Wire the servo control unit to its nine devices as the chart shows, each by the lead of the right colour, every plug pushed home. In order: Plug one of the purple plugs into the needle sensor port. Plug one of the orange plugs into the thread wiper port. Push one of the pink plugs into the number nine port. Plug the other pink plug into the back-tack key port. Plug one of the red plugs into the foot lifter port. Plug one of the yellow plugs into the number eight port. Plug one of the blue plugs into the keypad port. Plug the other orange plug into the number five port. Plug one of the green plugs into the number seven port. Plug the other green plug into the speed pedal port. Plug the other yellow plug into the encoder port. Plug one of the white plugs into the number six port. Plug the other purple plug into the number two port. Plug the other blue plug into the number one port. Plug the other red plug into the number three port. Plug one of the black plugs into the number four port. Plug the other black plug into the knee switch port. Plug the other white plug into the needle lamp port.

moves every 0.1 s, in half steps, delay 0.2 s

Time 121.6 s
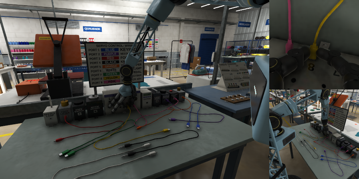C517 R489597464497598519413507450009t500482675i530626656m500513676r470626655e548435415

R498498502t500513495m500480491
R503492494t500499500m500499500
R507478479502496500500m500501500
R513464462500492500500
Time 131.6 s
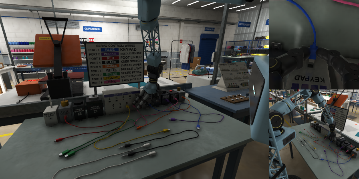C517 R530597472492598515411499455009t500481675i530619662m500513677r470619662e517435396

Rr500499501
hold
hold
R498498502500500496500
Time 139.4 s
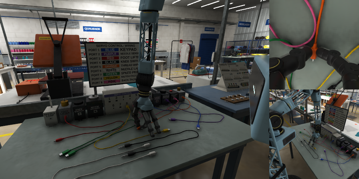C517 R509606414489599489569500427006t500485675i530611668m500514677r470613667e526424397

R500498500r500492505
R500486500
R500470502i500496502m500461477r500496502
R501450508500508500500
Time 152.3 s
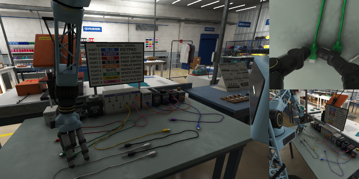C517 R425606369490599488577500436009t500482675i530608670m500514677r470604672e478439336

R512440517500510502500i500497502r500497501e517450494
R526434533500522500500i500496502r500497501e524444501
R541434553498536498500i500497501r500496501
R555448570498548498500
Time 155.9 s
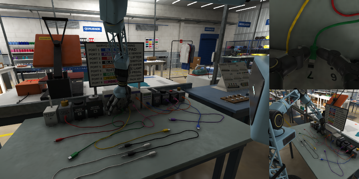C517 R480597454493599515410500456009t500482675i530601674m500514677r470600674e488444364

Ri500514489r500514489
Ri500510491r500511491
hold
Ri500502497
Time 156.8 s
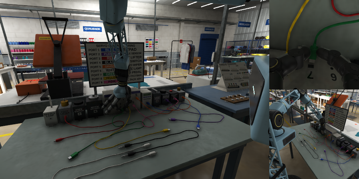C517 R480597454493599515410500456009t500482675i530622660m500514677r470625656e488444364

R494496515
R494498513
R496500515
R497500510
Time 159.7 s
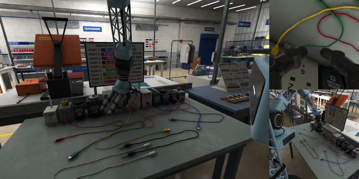C517 R479583431487598512444503417023t500476675i530621660m500522678r470625657e497417358

R443500410498436500500i500505496
R443500412498436500500
R445500414498438498500i500503497
R443500412498438498500
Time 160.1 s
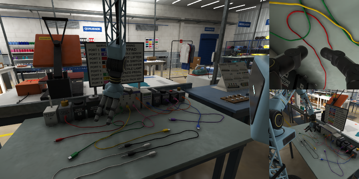C517 R467583411483599505488503401023t500476675i530623658m500522678r470625657e497414353

R441500411498436498500e491498473
R440500409498436500500e488500471
R438500405500438500500e483502462
R435502399500440500500
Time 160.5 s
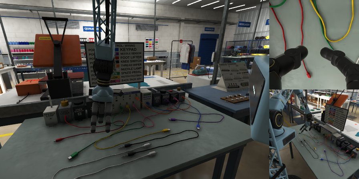C517 R456583395485599497528502404023t500476675i530625657m500522678r470625657e495413348

R438510405500448498500
R447520416498458498500
R460532434498470500500
R472538451500480500500
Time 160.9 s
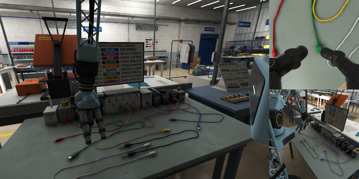C517 R442585373488599491568501427023t500476675i530625657m500522678r470625657e489416336

R484538470
R491532479
R497518490
hold
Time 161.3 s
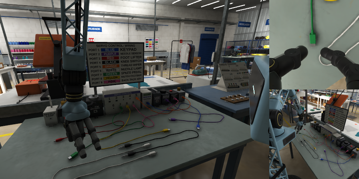C517 R437592364490599489577501436023t500476675i530625657m500522678r470625657e485421333

hold
hold
R499508504500492500500
R499516508498484500500
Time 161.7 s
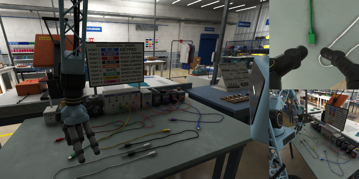C517 R436594362490599489577501436023t500476675i530625657m500522678r470625657e484423334

R499524510498476500500
R501528510498472500500
R501536506500476500500
R499540506500486500500
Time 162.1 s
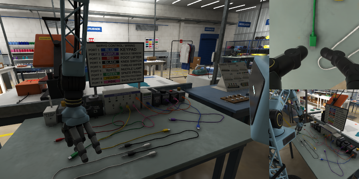C517 R436598364492599487584500446023t500476675i530625657m500522678r470625657e483427338

R500536504500494500500e495530525
R500526504e499520522
Re499510510
R502504498
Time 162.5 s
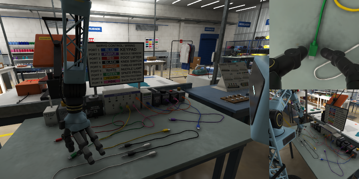C517 R436604365493599486589500455023t500476675i530625657m500522678r470625657e482433341

Rt500499501
hold
Rt500500501m500499501
Rt500504500m500496500
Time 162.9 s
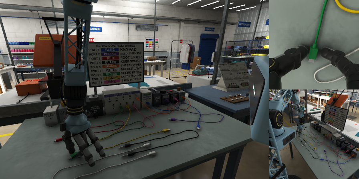C517 R436606365493599486589500455023t500476675i530625657m500522678r470625657e482434342

Rt500505500m500496500
Rt500505500m500495500
Rt500505500m500495500
Rt500505500
Rt500501500m500499500
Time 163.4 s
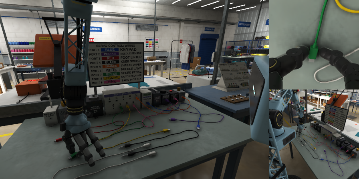C517 R436606365493599486589500455016t500479676i530625657m500518678r470625657e482433342

Rt500510496i500496503m500484493r500497503
Rt500520490i500493506m500469484r500493506
Rt500527486i500493506m500460477r500493506
Ri500492506m500462478r500492506
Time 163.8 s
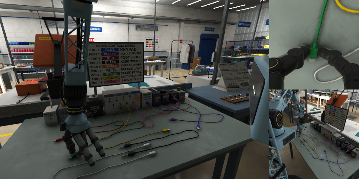C517 R436606365493599486589500455011t500481676i530623658m500515677r470623658e482433342

Rt500526487i500492506m500462478r500492506
Ri500492506r500492506
Ri500492505r500492505
Ri500492505r500492505
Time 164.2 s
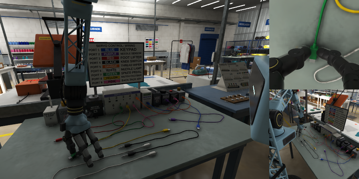C517 R436606365493599486589500455009t500482675i530614665m500514677r470615665e482434342

Ri500492505r500492505
Ri500492505r500492505
R500498502i500492504r500493504
R500486502
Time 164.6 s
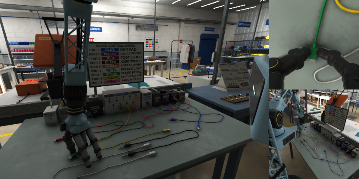C517 R436606365493599486589500455009t500482675i530605671m500514677r470605671e482434342

R502470502
R507446505500504500500i500497501r500498500
R516428512500508500500
R525410521500518500500r500498501
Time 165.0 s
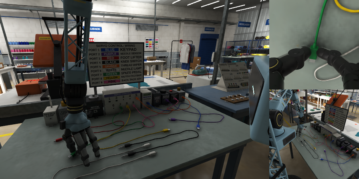C517 R437602365493599486589500454009t500482675i530597675m500514677r470599675e484429341

R536404530498526500500r500498501
R550412542498530500500
R563428557500534498500
R575452567500536498500e544452529
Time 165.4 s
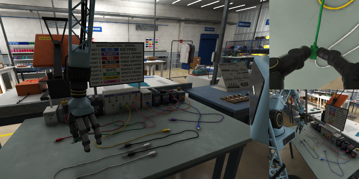C517 R441586369490599487583501444009t500482675i530595676m500514677r470596676e490416339

R581474573498538498500
R588492578498540498500
R588498578500542498500
R588502574500544498500
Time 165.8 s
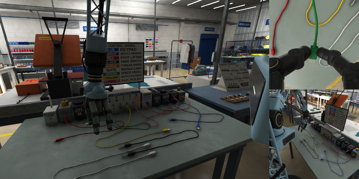C517 R458575384487599490563500422009t500482675i530595676m500514677r470595676e501404347

R586500576500544500500
R586500580500546500500e541492557
R588502578500548500500e541494555
R588502576500548500500e536498550
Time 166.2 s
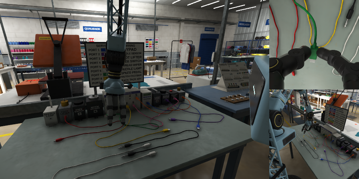C517 R476575400485599494535500406009t500482675i530595676m500514677r470595676e508402358

R588502576500548498500e532500546
R586500576500548500500e532502544
R586502576500548500500e529506543
R588502576500548500500
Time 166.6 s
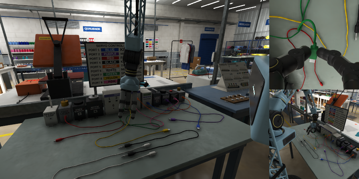C517 R494575416484599499501499400009t500482675i530595676m500514677r470595676e516402369

R586500576500546500500
R586500576500546500500
R586500576500546500500
R586502576500546500500
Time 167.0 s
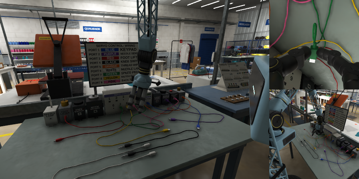C517 R510575430484599504471499404009t500482675i530595676m500514677r470595676e520403375

R586502576500544500500
R586502576500542500500
R584504578502540500500e521526542
R582516579502538498500e522536548
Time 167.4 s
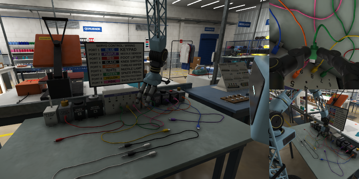C517 R530576448486599509438498421009t500482675i530595676m500514677r470595676e525408385

R574528580500536500500e518550552
R556552578500532500500e509570555
R539570572502530500500
R522576562502524500500
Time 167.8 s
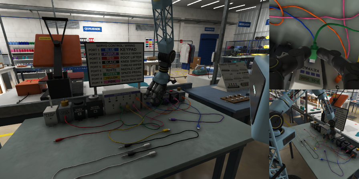C517 R546580465489599512419498441009t500482675i530595676m500514677r470595676e529419396

R511568553502518500500
R499546544
R494528535
R493512521502500500500
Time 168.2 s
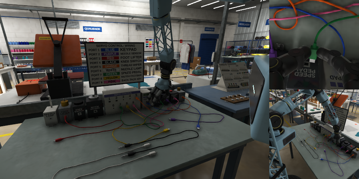C517 R551593476491599513411498454009t500482675i530595676m500514677r470595676e528432403

hold
hold
hold
hold
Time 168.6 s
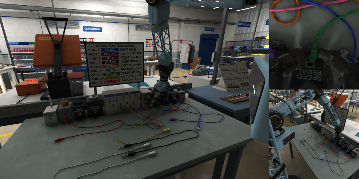C517 R550597481491599514411498455009t500482675i530595676m500514677r470597675e528438405

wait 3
Rt500527487i500510495m500463479r500509495
Ri500516491r500516491
Ri500516491r500516490
Ri500516490m500462479r500515490
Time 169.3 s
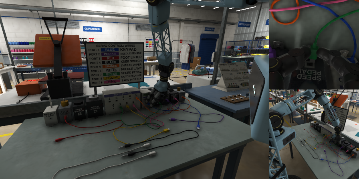C517 R550597481491599514411498455009t500483675i530597675m500514677r470598675e528437405

Ri500514489r500515489
Ri500513490
Ri500509492r500507494
hold
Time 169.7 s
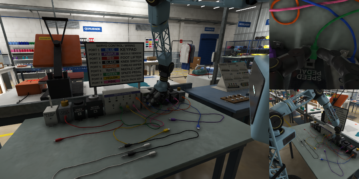C517 R550597481491599514411499455009t500483675i530619661m500515677r470621660e528438405

hold
hold
hold
hold
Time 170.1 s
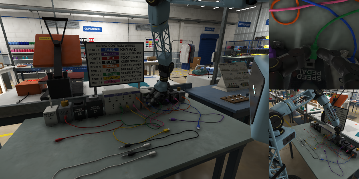C517 R550597481491599514411499455009t500483675i530622659m500515677r470623659e528438405

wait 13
R500498502503502496500
R500496504507502491500
R499496506509502489500
R499496510507502491500
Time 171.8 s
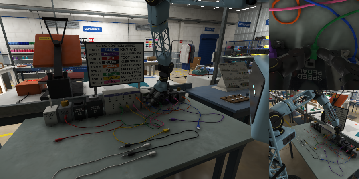C517 R550597482494598516410502456009t500483675i530621660m500515677r470623659e526438403

R497498512
R496498513
R497498508
Ri500506495r500505495
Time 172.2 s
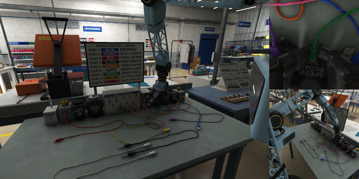C517 R550596484498598519410507457000t500490673i530621660m500505673r470623659e522439402

hold
hold
Ri500501499
hold
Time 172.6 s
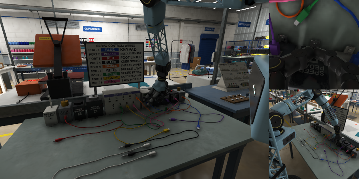C517 R550596484498598519410507457000t500489673i530626656m500506674r470624658e522439402

hold
hold
R503496492t500492503i500498501m500504502r500502498
R508488481t500487503m500516505
R510474469t500485502m500519504
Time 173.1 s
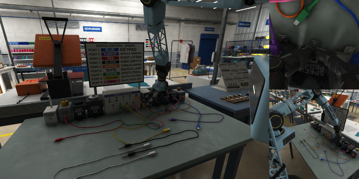C517 R550596484498598519410507457000t500488673i530625656m500506674r470624658e522439401

R513462462500498500500t500489501m500515502
R515462458498488500500
R517470458496474499500t500498500i500500501m500502500
R516480466494456497500
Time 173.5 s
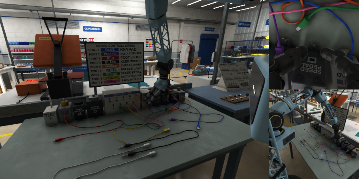C517 R552590478498598520411507456024t500475676i530624657m500523678r470623658e523432399

R513486476491442495500i500500501m500499500
R510490483491436495500t500501500
R508494483491434495500e528488511
R508494485491434493500i500501499e523490509
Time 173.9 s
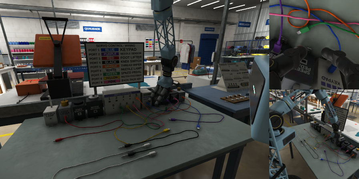C517 R555586471494599513435506424026t500474676i530624658m500523678r470623658e530423400

R508494487493434493500
R507498489495434493500i500502498
R509504495497434490500
R508508503497432490500
